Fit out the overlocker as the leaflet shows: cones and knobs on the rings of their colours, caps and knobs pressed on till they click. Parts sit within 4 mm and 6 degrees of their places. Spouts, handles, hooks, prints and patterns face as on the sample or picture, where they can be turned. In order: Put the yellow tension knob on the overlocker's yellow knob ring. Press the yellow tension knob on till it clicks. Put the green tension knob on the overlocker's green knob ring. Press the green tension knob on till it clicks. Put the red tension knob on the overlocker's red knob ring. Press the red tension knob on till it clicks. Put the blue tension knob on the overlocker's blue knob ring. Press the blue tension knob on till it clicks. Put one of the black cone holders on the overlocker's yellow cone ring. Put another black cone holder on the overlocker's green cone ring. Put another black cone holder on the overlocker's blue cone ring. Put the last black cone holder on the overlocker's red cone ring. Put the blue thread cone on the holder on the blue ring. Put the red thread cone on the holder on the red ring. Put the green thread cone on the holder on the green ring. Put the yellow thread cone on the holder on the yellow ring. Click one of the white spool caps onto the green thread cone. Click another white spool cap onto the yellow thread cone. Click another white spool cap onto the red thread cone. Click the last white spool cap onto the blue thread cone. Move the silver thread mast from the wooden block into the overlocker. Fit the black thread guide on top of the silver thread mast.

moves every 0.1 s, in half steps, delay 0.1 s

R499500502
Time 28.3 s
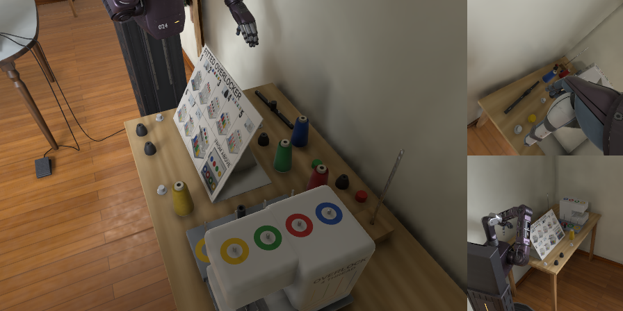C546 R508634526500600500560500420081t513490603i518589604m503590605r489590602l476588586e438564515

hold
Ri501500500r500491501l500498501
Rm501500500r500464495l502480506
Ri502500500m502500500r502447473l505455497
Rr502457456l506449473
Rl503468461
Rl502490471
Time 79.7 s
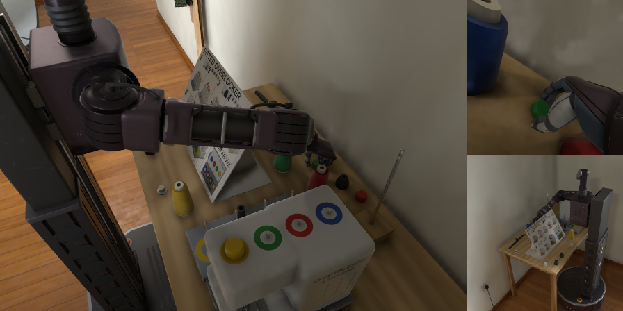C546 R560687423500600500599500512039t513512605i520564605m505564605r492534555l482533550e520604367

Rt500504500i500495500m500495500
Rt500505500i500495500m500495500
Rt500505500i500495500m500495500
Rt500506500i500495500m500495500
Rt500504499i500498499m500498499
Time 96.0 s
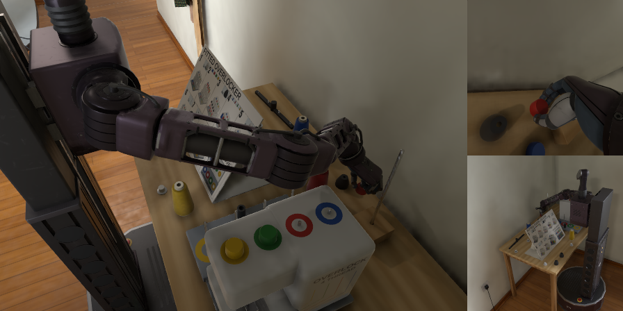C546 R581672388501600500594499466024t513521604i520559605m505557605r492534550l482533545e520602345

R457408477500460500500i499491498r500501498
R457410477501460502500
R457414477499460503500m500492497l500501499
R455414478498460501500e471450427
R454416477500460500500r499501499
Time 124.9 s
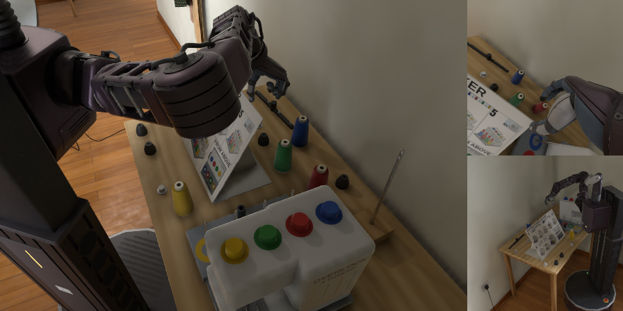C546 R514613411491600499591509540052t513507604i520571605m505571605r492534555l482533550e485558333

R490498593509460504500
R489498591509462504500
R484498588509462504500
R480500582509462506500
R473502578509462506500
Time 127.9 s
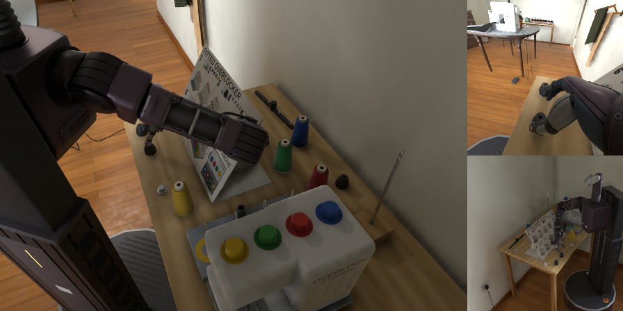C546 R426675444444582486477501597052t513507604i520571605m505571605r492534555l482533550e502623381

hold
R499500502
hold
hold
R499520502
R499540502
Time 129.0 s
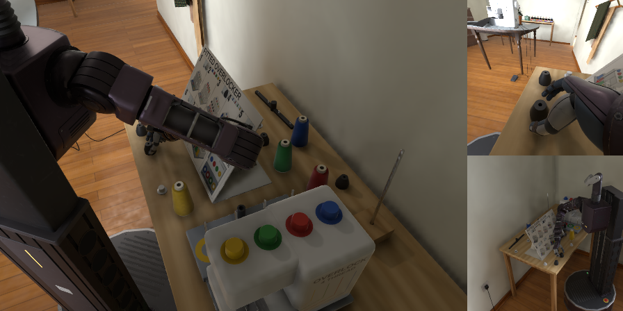C546 R426685445444582487478501597052t513507604i520571605m505571605r492534555l482533550e499628381

hold
hold
R497502501t500506500i500495500m500495500
R498504499
Ri500495500m500495500
Rt500504500i500495500m500495500
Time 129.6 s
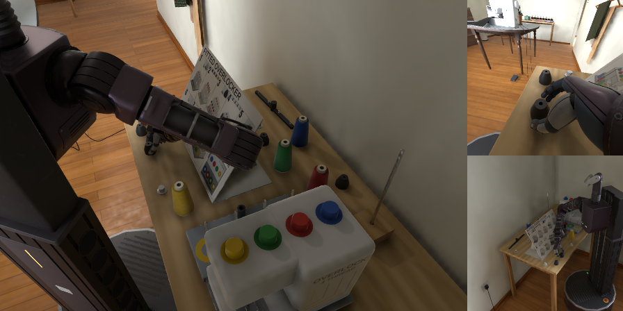C546 R426686444444582487478501597043t513511604i520567605m505567605r492534555l482533550e499628381

Rt500504500i500495500m500495500
Rt500504500i500495500m500495500
Rt500504500i500495500m500495500
Rt500504500i500495500m500495500
Rt500499500i500495500m500499500
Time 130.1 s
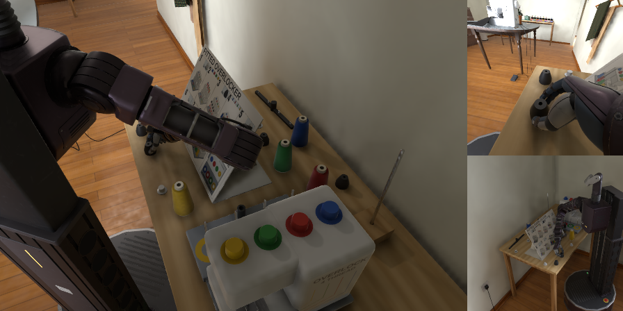C546 R426686444444582487478501597031t513516604i520560605m505560606r492534555l482533550e499628381

Rt499500500i501500500m500499500
Rt500506499i500499500m500497499
R497498501t500512498i499497499m500495498r500500498l500500498
R497494501t501513498i499495499m500494498
R498486499502500501500i499494499m500494498r500500497
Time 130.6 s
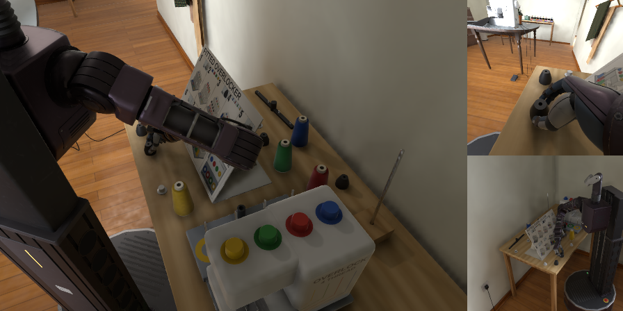C546 R426686444444582487478501597029t513517604i520558605m505559605r492534554l482533549e499628381

R506472490502496501500t501512498i500493499m500493498l501500498
R515458478500492500500r500500498
R530450458500482500500r500500498l501500498
R542448439500474500500m499493498r500500498l500500498
R551448426500468500500
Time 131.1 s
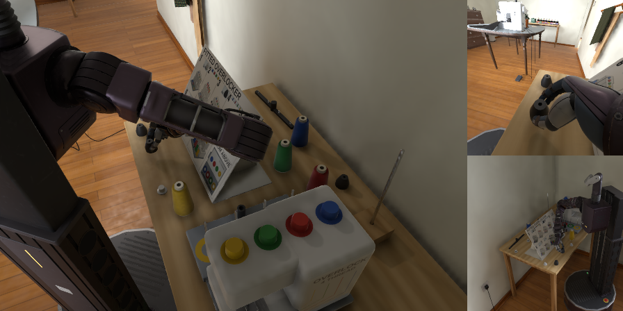C546 R430677438445582483469500595028t513517604i520557606m506559605r492534551l483533546e503620379

R554450420498468499500r499500498l500500498
R553450418498466499500
R549450416500464500500
R548452418500464500500i499495498r500501499l500501499
R548452418499464502500
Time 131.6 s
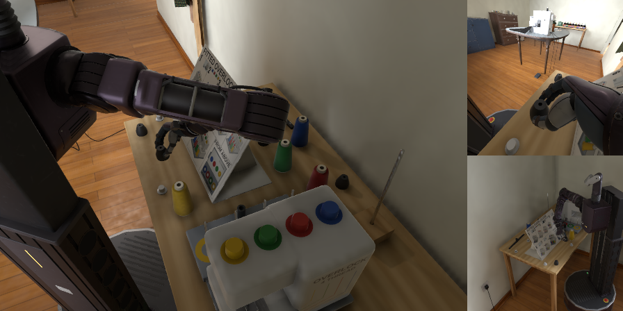C546 R445664417454583468443500582028t513517604i520557606m505558605r491534549l482533544e509595367

R547454415499464502500
R548456412499464502500
R547458411500464500500m500494498r500501499l500501499
R547460409498464499500
R546464407497464501500
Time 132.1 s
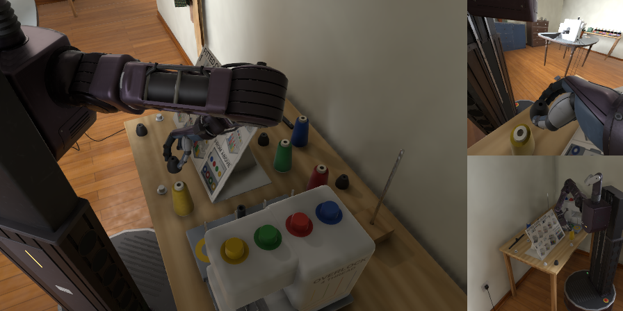C546 R457653394465583456421500562028t513517604i520557605m505558605r492535547l482534543e505575355

R545468404497464501500
R543472403498464499500
R544474401498464499500
R544478401498466499500
R543480403498466499500e473452493
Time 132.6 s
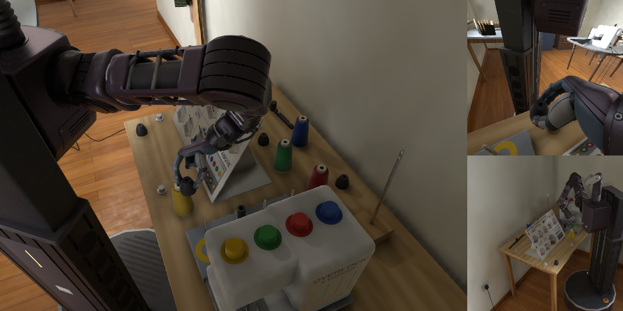C546 R471645367481583447406500533028t513517604i520557605m505558605r492535547l482535543e495558346

R540486412498470499500e482456508
R535492424497474501500e492464520
R524506447497480501500e503484519
R514516471498488499500
R504514491
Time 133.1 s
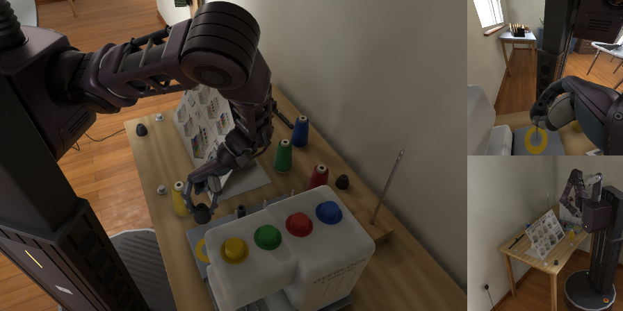C546 R478644351491583444401499515028t513517604i520557605m505558605r492535547l482535543e493551348

R501506498
hold
R499500502
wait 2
R499508504501500498500
R499516508
R500520506
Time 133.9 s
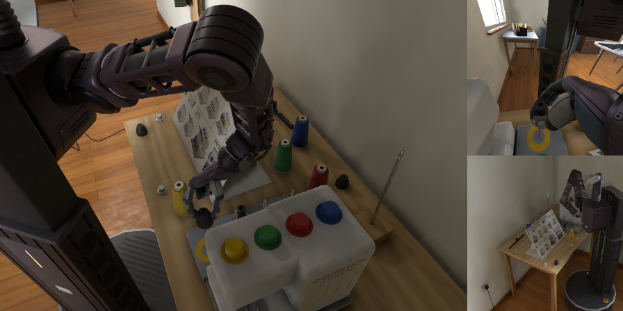C546 R479647350493583444401501514028t513517604i520557605m505558605r492535547l482535543e495553349

R500522504
R499528502
R499538502501500498500
R499554502
R499566502
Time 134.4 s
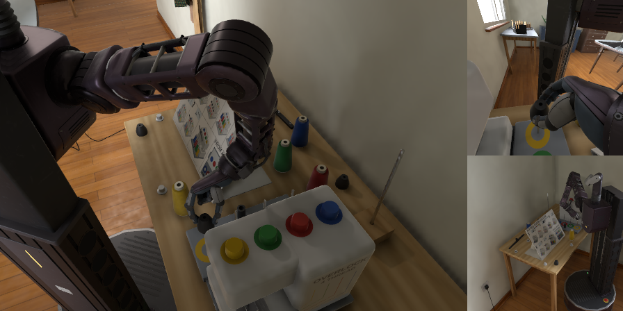C546 R479653351493583444401501514028t513518604i520557605m505559605r492535547l482535543e498558350

R499572502
R499572502
R499566502
R500560500
R500546500
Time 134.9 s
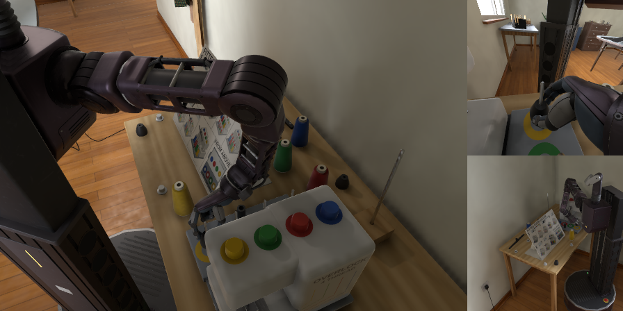C546 R479671351493583444401501514028t513518604i520557605m505559605r492535547l482535543e504574355

R497534501
R499518502
hold
hold
R499498502t500509498i499496499m500495499r500501500
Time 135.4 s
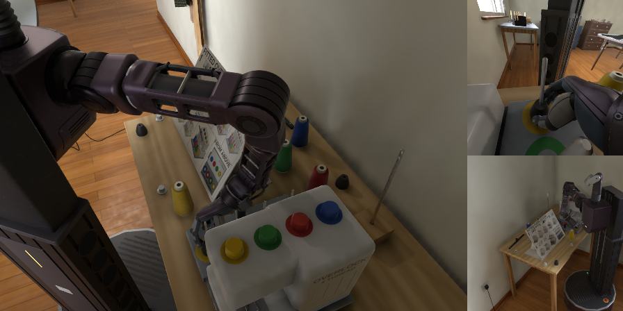C546 R479679351493583444401501514028t513518605i520557605m505559605r492535547l482535543e506580357

Rt500503500i500499500m500498500r500501500
Rt500499500i500501500m500501500r500499500
Rt500497500i500503500m500503500r500499500
Rt500495500i500505500m500505500
R499494502t500491500i500510500m500510500r500499503l500500502
R497476501t500494500m500508500l500499503
R497454501t500497500m500504500r500499506l500498505
